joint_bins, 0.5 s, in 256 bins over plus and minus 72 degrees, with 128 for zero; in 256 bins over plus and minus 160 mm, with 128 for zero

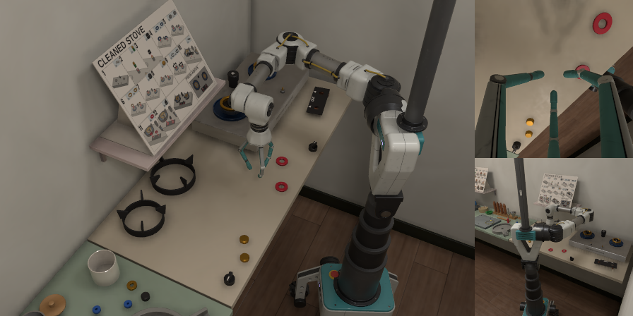R joints 95 44 -92 111 -88 90 84, 435 -112 105, -1 -1 -100, -96 29 0, 44, tips 0 -29 199, 25 14 200, -25 14 199. Torso joints 371. Base. Camera 458 1172 1434, 3 -71 -70, -100 -4 0

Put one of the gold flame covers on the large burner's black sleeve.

124 96 127 108 126 126 140 64 128 128 128 128 128 128 128 128 128 133 128 128 128
